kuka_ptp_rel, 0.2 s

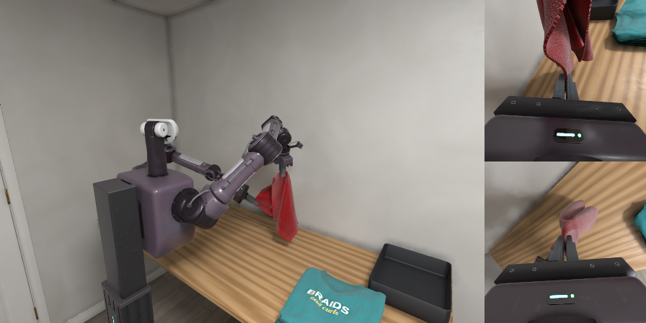R joints 141 28 -127 73 -73 41 -18, 610 -201 419, 29 16 -94, -42 -86 -28, 5. L joints 109 33 -117 106 -16 -8 -94, 573 -67 240, 48 -68 -55, -88 -36 -31, 3. Torso joints 714. Base. Camera -413 -844 779, 73 64 -24, 66 -75 0

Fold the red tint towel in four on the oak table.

R: PTP_REL {A1 0.15, A2 0.17, A3 -0.93, A4 0.92, A5 0.31, A6 -0.43, A7 -2.79}
R: GRIP(4.0)
L: PTP_REL {A1 4.46, A2 -1.61, A3 0.29, A4 1.19, A5 -7.47, A6 -0.39, A7 1.96}
L: GRIP(0.0)
